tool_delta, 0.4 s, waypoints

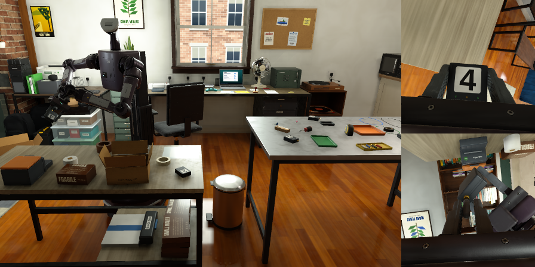R -950 473 1749, 7 32 -95, 100 -4 6, 17. L -931 510 1662, -51 73 -45, -70 -66 -27, 54. Base. Camera 710, 0 34 94, 100 -1 0

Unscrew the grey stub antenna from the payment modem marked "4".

R500500499500500609500 L501500500500500500490 B500500500
